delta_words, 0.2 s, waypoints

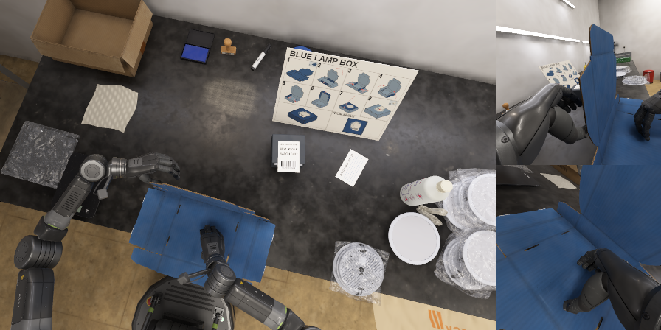R -148 1091 -35, -23 97 -6, -12 3 99, 79, tips 15 0 124, 21 94 125, 4 94 125, -12 95 121, -27 93 108. L -248 952 174, 62 74 -28, -76 46 -45, 41, tips 15 -18 124, 21 -74 125, 4 -75 125, -12 -75 122, -28 -77 109. Base. Camera 1113, 0 97 23, 100 0 0

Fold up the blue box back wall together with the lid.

R down 7 near 2 tipnear 2 open 2t500500500i500500500m498504500r500500500l499503499 L right 9 down 8 away 23 tipnear 3 ccw 3 tipright 1 open 1t500500501i500500500l500500500 B500500500
